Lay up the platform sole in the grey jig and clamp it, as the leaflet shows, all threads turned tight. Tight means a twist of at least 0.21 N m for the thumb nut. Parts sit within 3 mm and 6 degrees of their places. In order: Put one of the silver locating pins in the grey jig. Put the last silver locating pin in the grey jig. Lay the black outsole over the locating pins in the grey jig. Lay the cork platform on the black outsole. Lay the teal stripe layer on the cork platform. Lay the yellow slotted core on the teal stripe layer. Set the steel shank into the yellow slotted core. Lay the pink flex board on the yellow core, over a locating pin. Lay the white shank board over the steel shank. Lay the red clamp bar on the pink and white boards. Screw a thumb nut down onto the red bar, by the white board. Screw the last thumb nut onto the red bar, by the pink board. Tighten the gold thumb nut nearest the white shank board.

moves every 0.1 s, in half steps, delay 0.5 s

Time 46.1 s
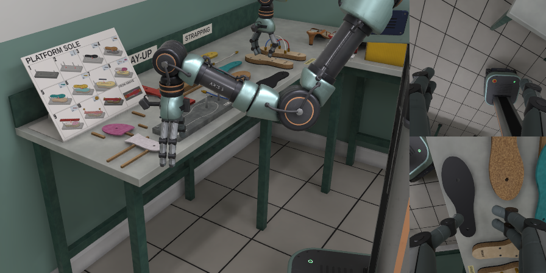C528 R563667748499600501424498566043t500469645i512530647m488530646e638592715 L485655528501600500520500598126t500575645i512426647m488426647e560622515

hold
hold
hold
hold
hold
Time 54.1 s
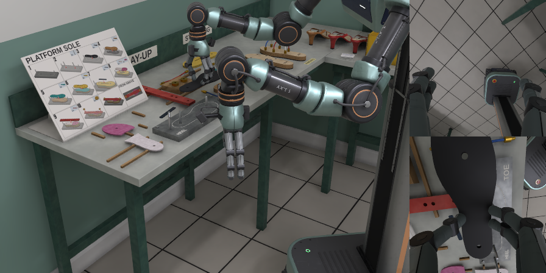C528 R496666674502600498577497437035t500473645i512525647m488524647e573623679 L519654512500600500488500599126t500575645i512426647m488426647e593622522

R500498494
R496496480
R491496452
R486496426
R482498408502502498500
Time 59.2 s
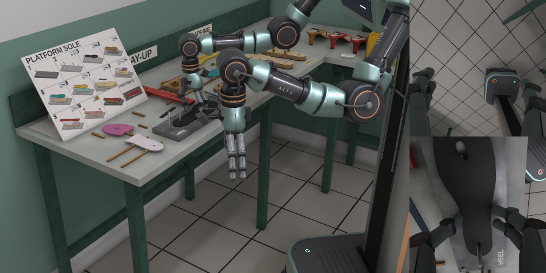C528 R491685648503600499577497436045t500468645i512531647m488531646e568620659 L519654511500600500488500599126t500575645i512426647m488426647e593622522

R559488627
R559498629
R561500631500500500500 L502498500
R561500631
R561498629
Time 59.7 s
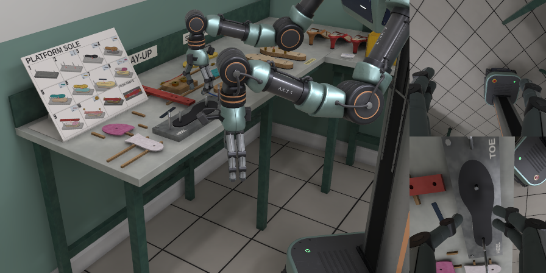C528 R497668662502600499577498436045t500468645i512531647m488531646e573624667 L519654511500600500488500599126t500575645i512426647m488426647e593622522

R559498629
R559500627498500502500
R557512621
R551524607
R534532571
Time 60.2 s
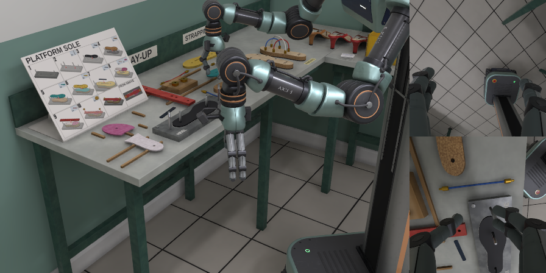C528 R512668696502600499577498436045t500468645i512531647m488531646e588623700 L519654511500600500488500599126t500575645i512426647m488426647e593622522

R521532541
R510520514
hold
hold
hold
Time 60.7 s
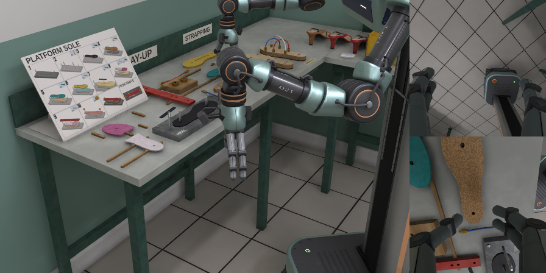C528 R525671726502600498577498436045t500468645i512531647m488531646e603605728 L519654511500600500488500599126t500575645i512426647m488426647e593622522

hold
hold
R500498498
R500498496
hold
R502496498
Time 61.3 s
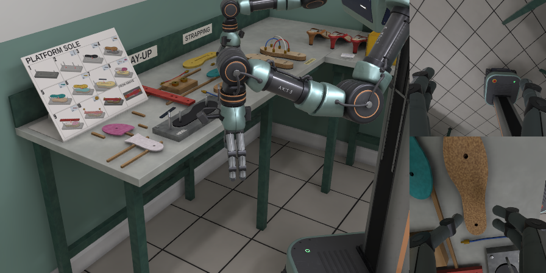C528 R527675729502600498577498436045t500468645i512531647m488531646e604604730 L519654511500600500488500599126t500575645i512426647m488426647e593622522

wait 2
R504520506500502500500t500502500i500498500m500499500
R506542514t500505499i500496499m500496499
R506556512t500502500i500499500m500499500
R504554506502500500500t500499500i500501500
R502544502
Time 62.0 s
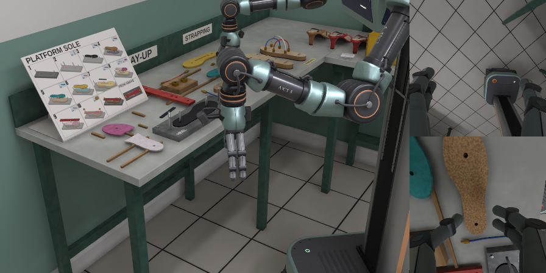C528 R526675729502600498577498436045t500468645i512531647m488531646e604604730 L519654511500600500488500599126t500575645i512426647m488426647e593622522

R502528500
R502512498
R502502498m500501500
hold
hold
